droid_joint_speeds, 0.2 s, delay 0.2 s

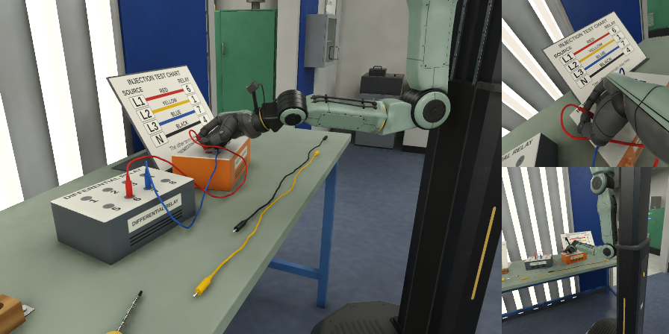R joints 1 -12 110 -36 -41 113, 605 -66 116, 83 24 -50, 25 -97 -3, 0, tips 22 44 128, 25 67 130, 8 54 76, -13 52 68. Torso joints 754. Base. Camera 584 905 400, -11 -93 -34, -99 12 0

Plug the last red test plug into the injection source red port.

[0.01, -0.02, -0.02, -0.01, 0.03, 0.02, 1.00, 0.000, 0.000, 0.000, 0.000, 0.000, 0.000, 0.000, 0.000, 0.000, 0.000, 0.000, 0.000, 0.000, 0.000, 0.000, 0.00]
